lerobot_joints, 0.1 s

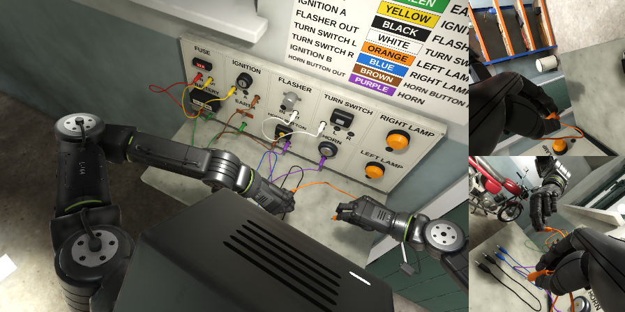R joints 61 61 -82 109 137 -36 -84, 441 -97 172, 12 49 -86, -2 87 49, 3, tips 10 30 105, 19 45 105, 5 47 105, -9 36 47, -18 35 43. L joints 67 57 -89 133 57 -31 -59, 418 44 188, 73 -31 -61, 50 85 16, 7, tips 13 -29 105, 20 -48 106, 5 -49 105, -9 -35 48, -18 -34 44. Torso joints 769. Base. Camera 81 -4 868, 47 26 -84, 48 -88 -1
{"right_j1.pos": 60.8, "right_j2.pos": 60.6, "right_j3.pos": -81.5, "right_j4.pos": 108.7, "right_j5.pos": 136.9, "right_j6.pos": -36.0, "right_j7.pos": -84.4, "right_grip.pos": 4, "right_thumb_x.pos": 10.5, "right_thumb_y.pos": 30.0, "right_thumb_z.pos": 104.6, "right_index_x.pos": 18.9, "right_index_y.pos": 45.2, "right_index_z.pos": 105.3, "right_middle_x.pos": 4.7, "right_middle_y.pos": 47.0, "right_middle_z.pos": 105.1, "right_ring_x.pos": -8.6, "right_ring_y.pos": 36.0, "right_ring_z.pos": 46.6, "right_little_x.pos": -18.2, "right_little_y.pos": 35.2, "right_little_z.pos": 42.5, "left_j1.pos": 67.2, "left_j2.pos": 56.9, "left_j3.pos": -88.9, "left_j4.pos": 132.8, "left_j5.pos": 57.2, "left_j6.pos": -31.5, "left_j7.pos": -59.3, "left_grip.pos": 8, "left_thumb_x.pos": 13.0, "left_thumb_y.pos": -29.2, "left_thumb_z.pos": 104.9, "left_index_x.pos": 19.9, "left_index_y.pos": -48.0, "left_index_z.pos": 105.6, "left_middle_x.pos": 5.4, "left_middle_y.pos": -49.0, "left_middle_z.pos": 105.1, "left_ring_x.pos": -8.6, "left_ring_y.pos": -34.6, "left_ring_z.pos": 47.6, "left_little_x.pos": -17.9, "left_little_y.pos": -33.7, "left_little_z.pos": 43.5, "t1.pos": 769.1, "forward.pos": 0.0, "left.pos": 0.0, "turn_left.pos": 0.0}

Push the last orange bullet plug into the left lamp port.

{"right_j1.pos": 62.5, "right_j2.pos": 58.0, "right_j3.pos": -81.7, "right_j4.pos": 107.3, "right_j5.pos": 136.1, "right_j6.pos": -37.2, "right_j7.pos": -82.5, "right_grip.pos": 0, "right_thumb_x.pos": 13.5, "right_thumb_y.pos": 43.0, "right_thumb_z.pos": 100.6, "right_index_x.pos": 17.7, "right_index_y.pos": 38.2, "right_index_z.pos": 102.6, "right_middle_x.pos": 4.5, "right_middle_y.pos": 41.5, "right_middle_z.pos": 102.8, "right_ring_x.pos": -8.7, "right_ring_y.pos": 36.3, "right_ring_z.pos": 46.3, "right_little_x.pos": -17.9, "right_little_y.pos": 35.2, "right_little_z.pos": 42.5, "left_j1.pos": 61.9, "left_j2.pos": 63.7, "left_j3.pos": -86.0, "left_j4.pos": 136.2, "left_j5.pos": 43.5, "left_j6.pos": -20.0, "left_j7.pos": -63.2, "left_grip.pos": 0, "left_thumb_x.pos": 13.8, "left_thumb_y.pos": -44.0, "left_thumb_z.pos": 99.9, "left_index_x.pos": 18.3, "left_index_y.pos": -40.0, "left_index_z.pos": 102.7, "left_middle_x.pos": 4.9, "left_middle_y.pos": -42.1, "left_middle_z.pos": 102.2, "left_ring_x.pos": -8.8, "left_ring_y.pos": -34.8, "left_ring_z.pos": 47.3, "left_little_x.pos": -17.4, "left_little_y.pos": -33.7, "left_little_z.pos": 43.6, "t1.pos": 769.1, "forward.pos": 0.0, "left.pos": -0.1, "turn_left.pos": 0.0}
